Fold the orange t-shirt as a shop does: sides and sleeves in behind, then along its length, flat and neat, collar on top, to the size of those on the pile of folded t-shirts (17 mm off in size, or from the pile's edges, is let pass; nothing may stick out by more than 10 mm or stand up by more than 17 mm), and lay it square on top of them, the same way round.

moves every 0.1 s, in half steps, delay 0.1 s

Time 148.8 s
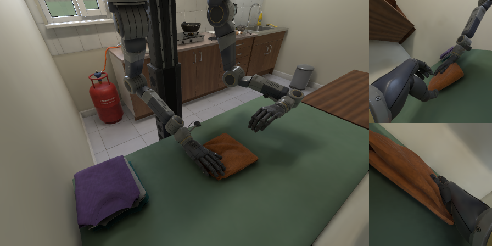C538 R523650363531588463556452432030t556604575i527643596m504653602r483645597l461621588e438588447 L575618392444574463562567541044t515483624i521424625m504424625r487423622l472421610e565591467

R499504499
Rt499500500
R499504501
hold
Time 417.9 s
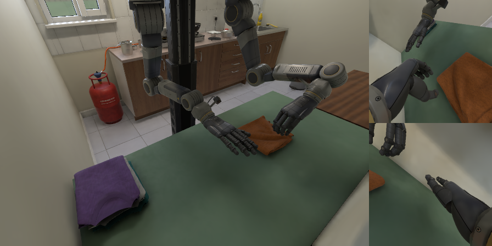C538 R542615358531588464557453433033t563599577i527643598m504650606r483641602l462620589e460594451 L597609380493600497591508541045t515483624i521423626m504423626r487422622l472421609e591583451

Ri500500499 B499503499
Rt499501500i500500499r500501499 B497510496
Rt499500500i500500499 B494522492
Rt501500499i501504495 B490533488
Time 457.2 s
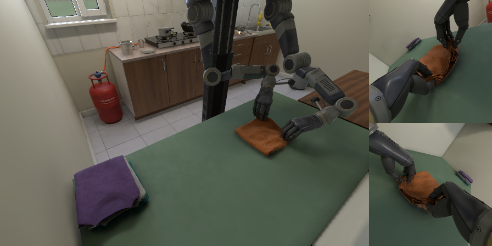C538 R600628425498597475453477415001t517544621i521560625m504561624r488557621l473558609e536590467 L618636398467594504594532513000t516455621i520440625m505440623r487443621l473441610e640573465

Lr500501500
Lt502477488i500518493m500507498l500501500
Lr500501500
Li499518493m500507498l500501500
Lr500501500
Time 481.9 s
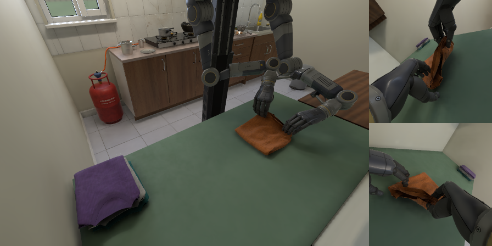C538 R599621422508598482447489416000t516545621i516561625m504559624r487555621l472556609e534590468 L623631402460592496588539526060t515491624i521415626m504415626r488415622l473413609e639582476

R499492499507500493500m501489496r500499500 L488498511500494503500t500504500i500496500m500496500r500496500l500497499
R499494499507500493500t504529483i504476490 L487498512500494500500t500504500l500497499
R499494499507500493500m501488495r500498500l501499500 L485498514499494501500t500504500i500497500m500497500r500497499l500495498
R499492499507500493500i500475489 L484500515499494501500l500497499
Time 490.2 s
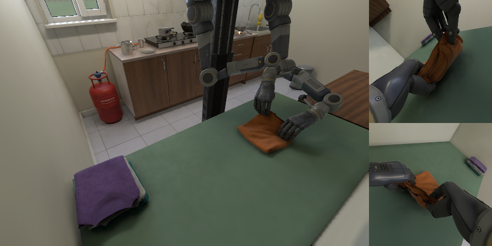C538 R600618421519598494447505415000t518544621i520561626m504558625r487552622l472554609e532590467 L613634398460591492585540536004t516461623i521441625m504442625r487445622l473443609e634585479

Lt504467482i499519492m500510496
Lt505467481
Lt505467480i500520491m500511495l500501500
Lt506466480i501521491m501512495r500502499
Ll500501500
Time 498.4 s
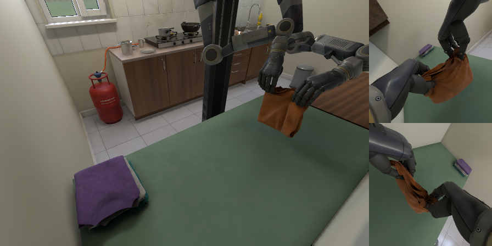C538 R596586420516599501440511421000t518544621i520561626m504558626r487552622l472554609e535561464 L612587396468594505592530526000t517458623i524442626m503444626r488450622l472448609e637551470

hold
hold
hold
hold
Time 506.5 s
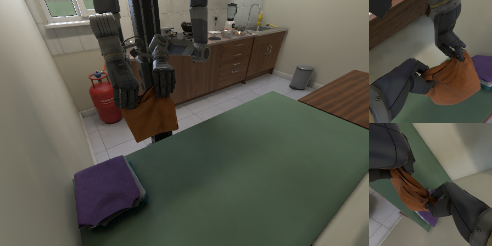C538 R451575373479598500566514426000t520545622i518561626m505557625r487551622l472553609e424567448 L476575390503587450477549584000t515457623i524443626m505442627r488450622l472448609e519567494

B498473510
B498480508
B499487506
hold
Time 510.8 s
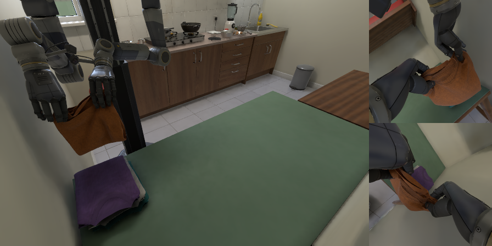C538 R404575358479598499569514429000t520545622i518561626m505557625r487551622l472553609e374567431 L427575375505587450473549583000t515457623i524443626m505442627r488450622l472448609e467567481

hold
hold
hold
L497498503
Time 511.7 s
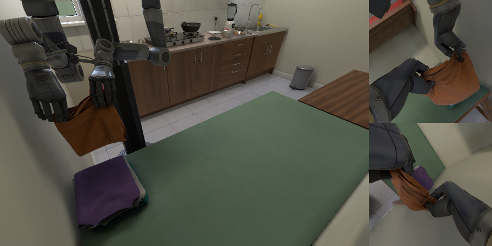C538 R404575358479598499569514429000t520545622i518561626m505557625r487551622l472553609e374567431 L428575375505587450473549583000t515457623i524443626m505442627r488450622l472448609e467567481

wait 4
R497500503 L500502503
R497502503499498501500 L499504501
R496506502499496504500 L496506502
R496510502499494504500 L495508503497502500500
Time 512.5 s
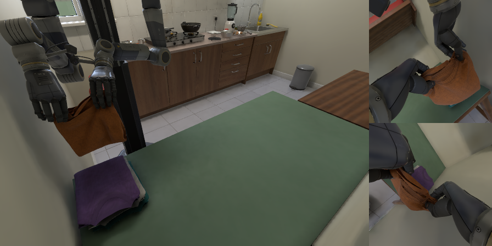C538 R404575358479598499569514429000t520545622i518561626m505557625r487551622l472553609e374567431 L428576375505587450473549583000t515457623i524443626m505442627r488450622l472448609e467567481

R495512503499494504500 L494512500
R492512503499494504500 L494516500
R493514502498492506500 L493514502499502499500
R494514500498492506500 L493514502
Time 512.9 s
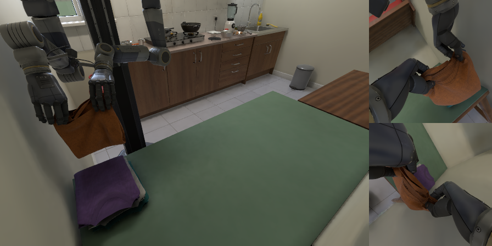C538 R402578358475597497572516432000t520545621i518561626m505557625r487551622l472553609e374567433 L426579374505586449474550583000t515457623i524443626m505442627r488450622l472448609e467567481

R494514500500492506500 L494516500497500500500
R493514499500492506500 L493516499
R494514500498492506500 L494516500497502500500
R494514500498492506500 L496514499
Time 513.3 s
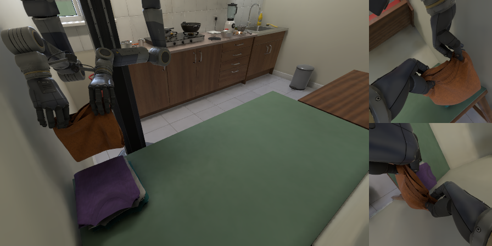C538 R401581357471596495575519437000t521545621i518561626m505557625r487551622l472553609e374567434 L425582374505585448474551582000t515457623i524443626m505442627r488450622l472448609e467567481

R496514499498492506500 L496514499
R494514498498494506500 L493514499
R496514499498492506500 L494516500499502499500
R494514500498492506500 L496514499
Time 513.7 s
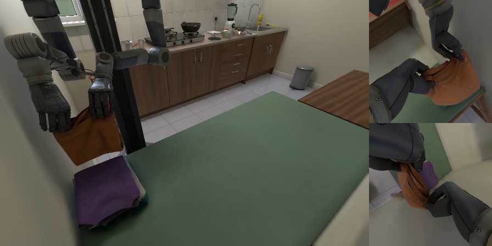C538 R399585356468594492578522441000t521545621i518561626m505557625r487551622l472553609e373567436 L424586373505585447475552582000t515457623i524443626m505442627r488450622l472448609e467567481

R494512500499494504500 L497514500
R497510500497494503500 L496510502
R497506500 L497508500
R499504501499498501500
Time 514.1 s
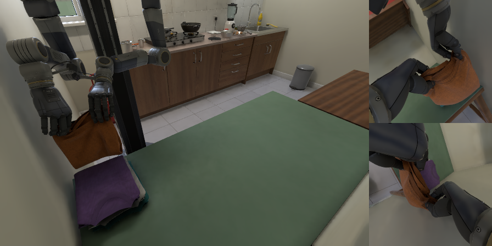C538 R398587355465593489580524445000t521545621i518561626m505557625r487551622l472553609e373567438 L423589372505585447476552582000t515457623i524443626m505442627r488450622l472448609e467567480

L500500503
L500500503
hold
hold
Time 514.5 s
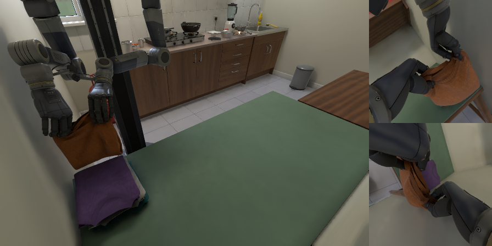C538 R398588355465593489580524446000t521545621i518561626m505556625r487551622l472553609e373567438 L422590372505585447476553582000t515457623i524443626m505442627r488450622l472448609e467567480

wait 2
L502498504
R500498503
L503498503
hold
R500500503
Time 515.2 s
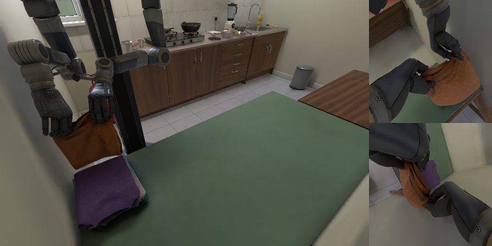C538 R398588355465593489580524446000t521545621i518561626m505556625r487551622l472553609e373567438 L423590372505585447476553582000t515457623i524443626m505442627r488450622l472448609e467567480

hold
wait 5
R501498499 L503498500
R504498496501498501500 L505498497
R509498490 L509500490
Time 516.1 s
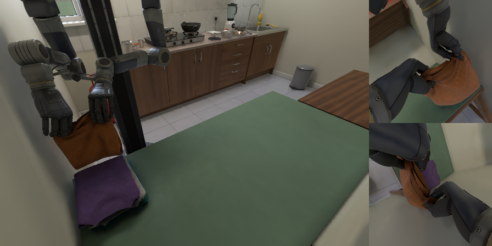C538 R398588355465593489580524446000t521545621i518561626m505556625r487551622l472553609e373567438 L423590372505585447476553582000t515457623i524443626m505442627r488450622l472448609e467567480

R512500484500498503500 L512500484499502501500
R513500479500498503500 L513500479500502503500
R514500478500498503500 L517502478
R516502476500498503500 L518502476501500501500
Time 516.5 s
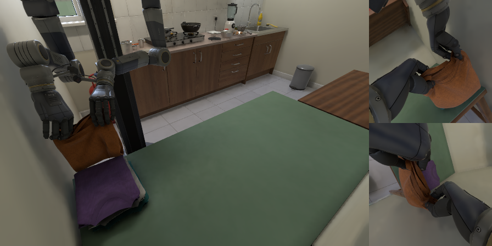C538 R401588351463592489581526447000t521545621i518561626m505556625r487551622l472553609e374567432 L425590368503585447476552582000t515457623i524443626m505442627r488450622l472448609e467567478

R516502476501496501500 L517502478
R516502476501496501500 L516502476501500501500
R516502476500498503500 L517504478
R517502478500498503500 L517504478501500501500
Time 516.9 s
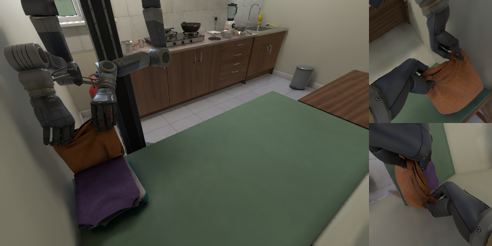C538 R404589346462592489582528450000t521546621i518561626m505556625r487551622l472553609e375567425 L429591362503585448476551583000t515457623i524443626m505442627r488450622l472448609e468566475

R517502478500498503500 L517504478
R517504478501498501500 L517502478501500501500
R517506478501498501500 L516504479
R516506476500498503500 L516506479501500501500
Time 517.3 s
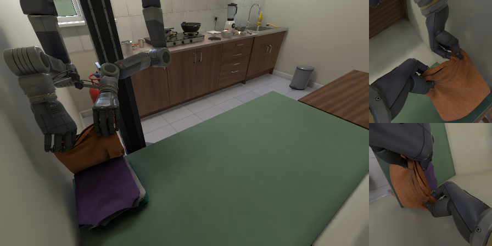C538 R408590340460591490582530451000t521546621i518561626m505556625r487551622l472553609e376566418 L432593357502586449476549583000t515457623i524443626m505442627r488450622l472448609e468565471

R516506476502498504500 L516506479503500503500
R517508478503498503500 L517506481
R517508478501498501500 L519508479501500501500
R516510479501498501500 L516508479501500501500
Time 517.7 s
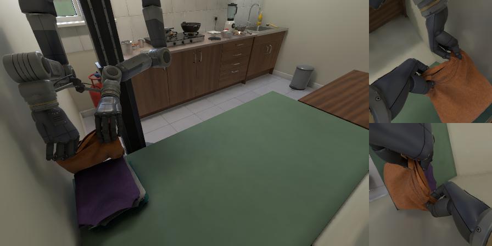C538 R412592334458591491582533453000t521545621i518561626m505556625r487551622l472553609e378565411 L436594351501587451475548584000t515457623i524443626m505442627r488450622l472448609e469564467

R516510479501498501500 L516506482501500501500
R513510482500500503500 L515506484501500501500
R510508485500500503500 L512506487501498501500
R509504490 L508504491
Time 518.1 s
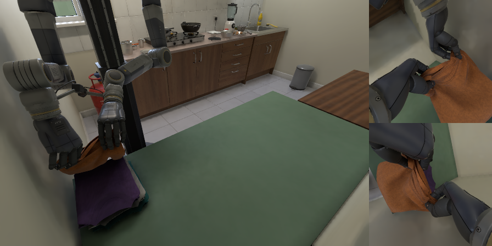C538 R415594329457590492582535454000t521546621i518561626m505556625r487551622l472553609e379563406 L439597346500588452475546585000t515457623i524443626m505442627r488450622l472448609e470563463

R507502495500498500500 L504502496
R503500500 L503500500
hold
hold
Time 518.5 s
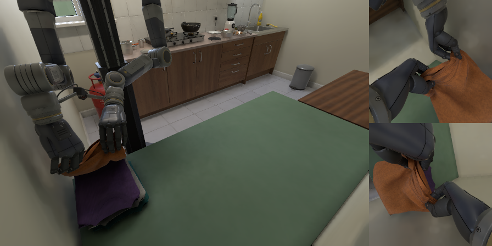C538 R416595327457590492582536455000t521545621i518561626m505556625r487551622l472553609e380562404 L440598344500588453474546585000t515457623i524443626m505442627r488450622l472448609e470563462

hold
R499500501
hold
hold
R500498503
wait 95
R500500500 L501500501
R503502497500500503500 L504502498501500501500
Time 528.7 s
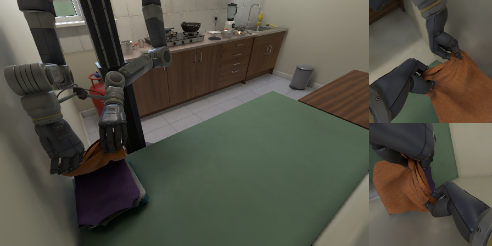C538 R416595327457590492582535455000t521546621i518561626m505556625r487551622l472553609e380562404 L440598344500588453474546585000t515457623i524443626m505442627r488450622l472448609e470563462

R507506493 L507504495
R508508491501500501500 L509508492501500501500
R509512490503498503500 L509510490503498503500
R510512485 L509510487
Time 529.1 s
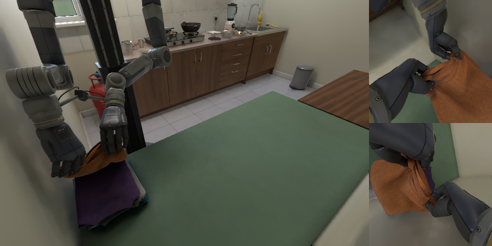C538 R417597326456589493581537455000t521546621i518561626m505556625r487551622l472553609e381562402 L441599343499589454473544586000t515457623i524443626m505442627r488450622l472448609e470562460

R512514484500498503500 L509512487501498501500
R510514485502498504500 L511512488503498503500
R510514485 L511512488
R510514485501498501500 L511514488503500503500
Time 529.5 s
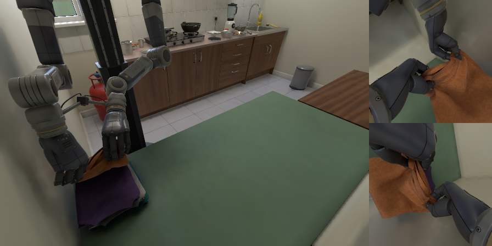C538 R420600322453588494581540457000t521545621i518561626m505556625r487551622l472553609e383560397 L443602339499590456471542586000t515457623i524443626m505442627r488450622l472448609e470561456

R511516488503498503500 L511514488
R509516487 L509514490504498501500
R511516488500500503500 L509514490
R511514488500498503500 L509514490501498501500
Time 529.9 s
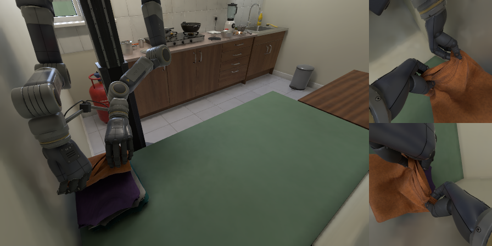C538 R422604318452588496581542459000t521545621i518561626m505556625r487551622l472553609e385557393 L445606336498591458470539587000t515457623i524443626m505442627r488450622l472448609e470559453

R511516488502498504500 L511514491501500501500
R509518487503498503500 L512514489503500503500
R508518488503498503500 L512516489
R508518488 L509514490
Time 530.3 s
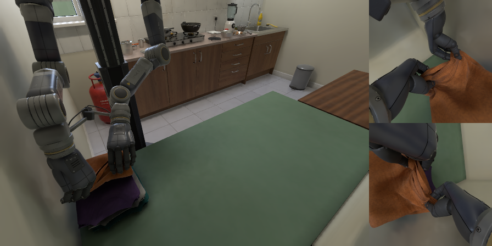C538 R424608315450586497580545461000t521545621i518561626m505556625r487551622l472553609e387554389 L447610333497592460469537588000t515457623i524443626m505442626r488450622l472448609e469557449

R509518490500498503500 L508516491501500501500
R509518490502498504500 L508516491503500503500
R508514491 L508514494
R505512494 L508512494501498501500
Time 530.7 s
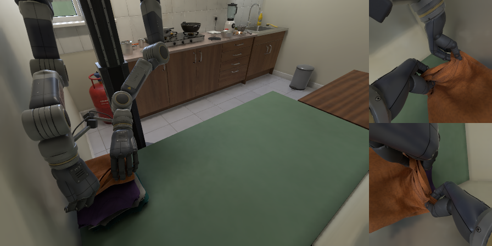C538 R426613312448585498580548462000t521545621i518561626m505556625r487551622l472553609e390551385 L449614330496592462469535588000t515457623i524443626m505442627r488450622l472448609e468554445

R503510497500500503500 L505508497
R503506497 L503504500
R501502499500498500500
R500500503 L503500503
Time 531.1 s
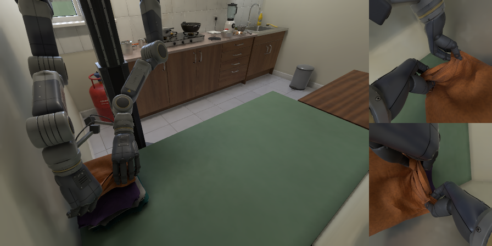C538 R427615310447585498579549463000t521545621i518561626m505556625r487551622l472553609e392548383 L450616329495593462468534588000t515457623i524443626m505442627r488450622l472448609e467553443

hold
hold
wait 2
R499498504 L500498506 B501500500
R496498507 L498498509 B503500500
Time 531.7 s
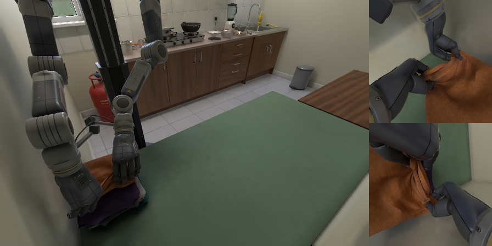C538 R427615310447585498579549463000t521545621i518561626m505556625r487551622l472553609e392548383 L450616329495593462468534588000t515457623i524443626m505442627r488450622l472448609e467552442

R494498510 L496500510 B505500500
R492500512 L495500512 B506500500
R491500513 L492498515 B508500500
R488498519 L490498520 B510500500
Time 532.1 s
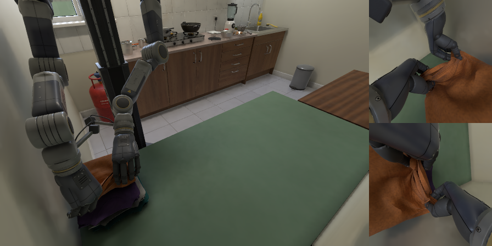C538 R427615310447585498579548463000t521545621i518561626m505556625r487551622l472553609e392550383 L450616329495593462468534588000t515457623i524443626m505442627r488450622l472448609e468554442

R487498521 L489498522 B511501500
R486500522 L487498521 B512501500
R484498524 L486500525 B513500500
R483498525 L485500526 B514500500
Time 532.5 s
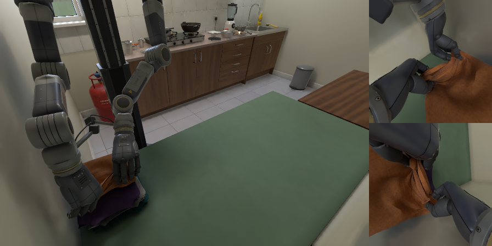C538 R427615310447585498579548463000t521545621i518561626m505556625r487551622l472553609e392554383 L450616329496593462468534588000t515457623i524443626m505442627r488450622l472448609e471556442

R482500527 L483500528 B515500500
R482500527 L483498528 B516501500
R480500528 L483498528 B516501501
R482498529 L483500528 B516500501
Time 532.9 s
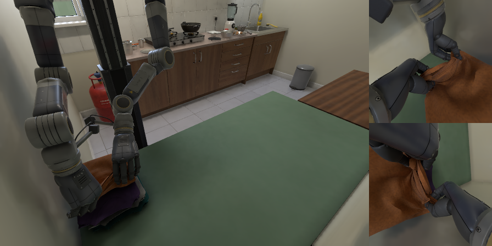C538 R427615310447585498580548463000t521545621i518561626m505556625r487551622l472553609e392558383 L450616329496593462468534588000t515457623i524443626m505442627r488450622l472448609e475559442

R483498528 L483500528 B516500500
R482500527 L482498527 B515501500
R482500527 L482498527e505506515 B514501500
R485498526 L485500526 B514500500
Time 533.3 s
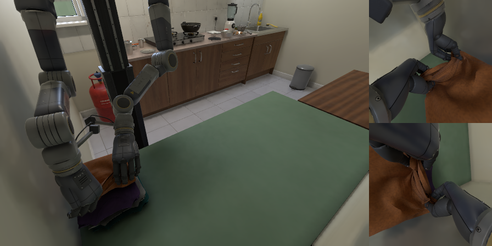C538 R427615310447585498580548464000t521545621i518561626m505556625r487551622l472553609e393561384 L450616329496593462468534588000t515457623i524443626m505442627r488450622l472448609e478561441

R484498524 L489500525 B513500500
R486500519 L487500521 B512500500
R487500518 L488498519 B511500500
R490498518 L490498518 B509500500
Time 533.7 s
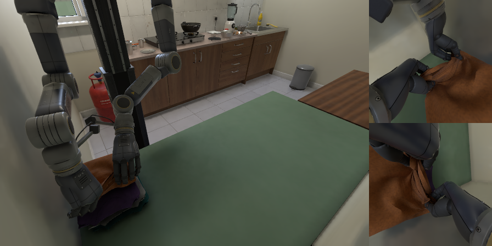C538 R427615310447585498580549464000t521545621i518561626m505556625r487551622l472553609e394563384 L450616329495593462468534588000t515457623i524443626m505442627r488450622l472448609e482562439

R492498515 L492498515 B507500500
R494498510 L495498512 B506500500
R496498507 L498498509 B504501500
R498500506 L499500504
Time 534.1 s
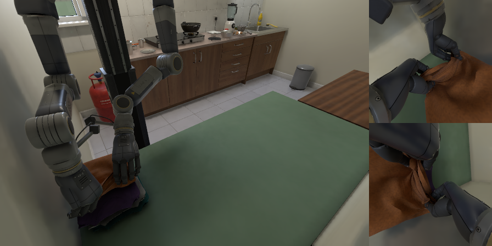C538 R427615310447585498579548463000t521545621i518561626m505556625r487551622l472553609e395564384 L450616329496593462468534588000t515457623i524443626m505442627r488450622l472448609e484563438

hold
hold
hold
hold
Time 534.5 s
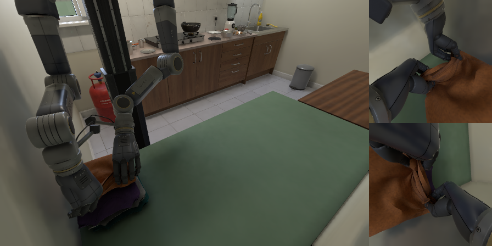C538 R427615310447585498579549463000t521545621i518561626m505556625r487551622l472553609e395564385 L450616329496593462468534588000t515457623i524443626m505442627r488450622l472448609e484563438

hold
hold
hold
R501500501 L500500503
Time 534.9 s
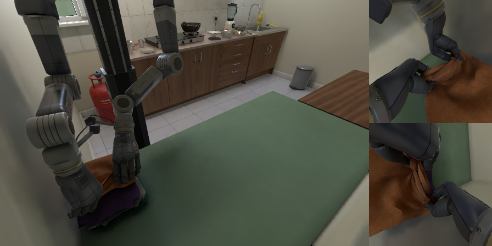C538 R427615310447585498579549464000t521545621i518561626m505556625r487551622l472553609e395564385 L450616329496593462468534588000t515457623i524443626m505442627r488450622l472448609e484563438

R504502498 L500502503
R504504496 L501502501
R505504494 L501504501
R505504494 L503506503
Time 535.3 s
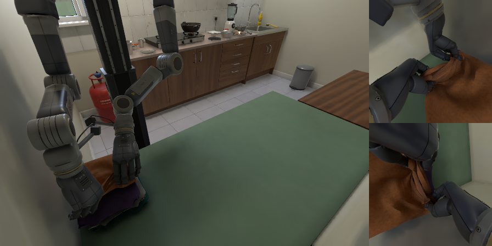C538 R428616309447585498579549464000t521545621i518561626m505556625r487551622l472553609e396564384 L450616329496593462468534588000t515457623i524443626m505442627r488450622l472448609e484563438

R505504494 L503506503
R507506493 L503506503
R505506494 L501506501
R504504496 L501508501
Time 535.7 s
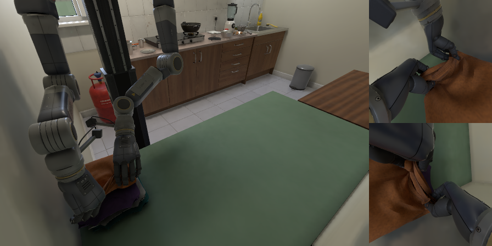C538 R429617308447585498579549464000t521545621i518561626m505556625r487551622l472553609e397563382 L450617329496592462468534588000t515457623i524443626m505442627r488450622l472448609e484563438

R503502497
R503502497 L502506504
hold
hold
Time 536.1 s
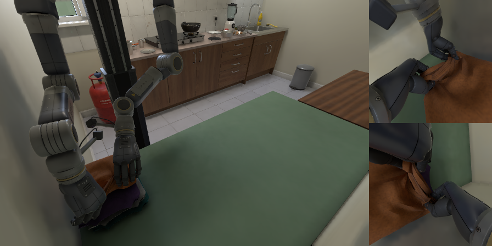C538 R430618307447585498579549464000t521545622i518561626m505556625r487551622l472553609e397563381 L450618328495592462468535588000t515457623i524443626m505442627r488450622l472448609e484563438

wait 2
Rt499528485i501475490m500490495r500501500l500501500
R501498501500500500500t497513494i502484494m500495497r500505500l500504500
Rt493491501i499499498m500506499r500511500l499511500
Rt490484502i495504499m500510500r500514500l500510500
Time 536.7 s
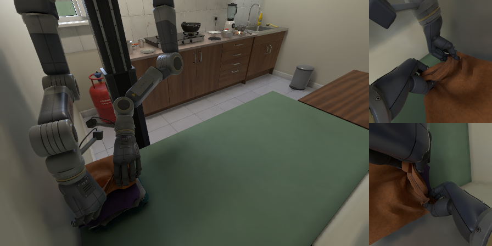C538 R430617307447585498579549464000t524544622i524561627m504556625r487554622l472555609e397563380 L450618328495592462468535588000t515457623i524443626m505442627r488449622l472448609e484563438

R500500503t491483502i498505499m500510500r500509500
Rt494486502i499505500m500505501r500505500l501506500
Rt496491501i500502500m500501500
Rt498490500i500504500m500503500r500505500l500507500
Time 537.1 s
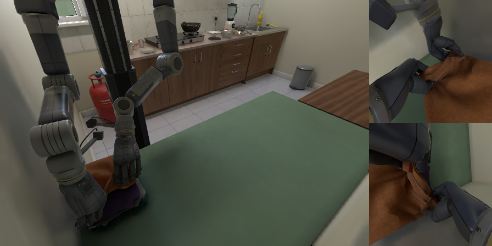C538 R430618307447585498579549464025t513526624i520566625m504566625r487565622l472566610e397563380 L450618328495592462468535588000t515457623i524443626m505442627r488449622l472448609e484563438

Rt500491499i500505500m500505500r500506500l500507500
R501498501i500504500m500504500
Rt502502500i501503500
Rt502500500i501509500m500506500r500506500l500506500
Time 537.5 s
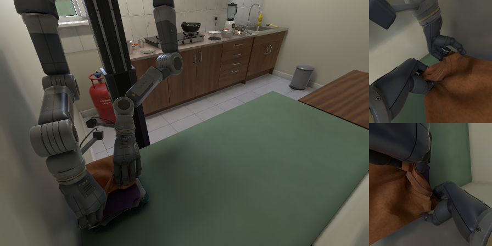C538 R430617307447585498579549464038t513517624i521569625m504571625r487571622l472573610e397563380 L450618328495592462468535588000t515457623i524443626m505442627r488449622l472448609e484563438

Ri500510500
R502498504t501499500i500510500
Ri500509501
hold
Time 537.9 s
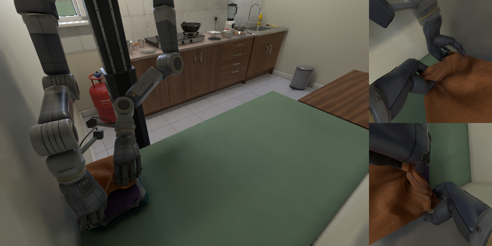C538 R431617307447585498579549464044t515517624i521576624m504576625r487577622l472579610e397563380 L450618328496592462468534588000t515457623i524443626m505442627r488449622l472448609e484563438

R501502501
hold
R501500501
hold
hold
hold
Ri501504501
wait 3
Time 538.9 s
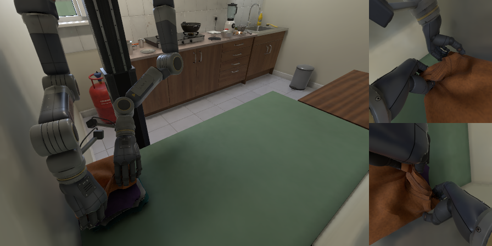C538 R431617307447585498579549464044t515517624i521577626m504576625r487577622l472579610e397563380 L450618328496592462468534588000t515457623i524443626m505442627r488449622l472448609e484563438

R502504504
R502506504i500503500
R500508503
R500508503
R499508504
R499508504
